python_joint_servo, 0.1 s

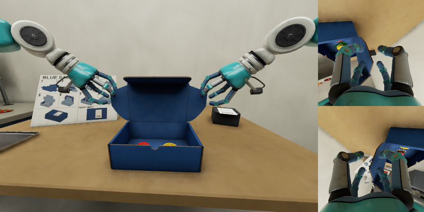R joints 76 69 -69 108 86 -41 -67, 550 -175 186, 47 54 -69, -62 76 17, 47, tips 0 -30 123, 30 0 123, 0 30 123, -30 0 123. L joints 70 67 -60 102 93 -46 -82, 562 185 187, 43 -58 -70, 68 71 -17, 46, tips 0 30 123, 30 0 123, 0 -30 123, -30 0 123. Torso joints 401. Base. Head 0 14. Camera 171 0 243, 97 0 -25, 0 -100 0
right.servo_j([1.319, 1.206, -1.202, 1.888, 1.496, -0.713, -1.168])
right.gripper.move(0.047)
right.move_thumb(0.000, -0.030, 0.123)
right.move_index(0.030, 0.000, 0.123)
right.move_middle(0.000, 0.030, 0.123)
right.move_ring(-0.030, 0.000, 0.123)
left.servo_j([1.216, 1.164, -1.049, 1.783, 1.627, -0.804, -1.425])
left.gripper.move(0.046)
left.move_thumb(0.000, 0.030, 0.123)
left.move_index(0.030, 0.000, 0.123)
left.move_middle(0.000, -0.030, 0.123)
left.move_ring(-0.030, 0.000, 0.123)
torso.move(0.401)
base.move(0.000, 0.000, 0.000)
head.move(0.001, 0.249)

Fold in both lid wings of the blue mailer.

right.servo_j([1.304, 1.168, -1.218, 1.884, 1.429, -0.697, -1.119])
left.servo_j([1.204, 1.131, -1.070, 1.786, 1.569, -0.779, -1.384])
left.move_index(0.029, 0.000, 0.123)
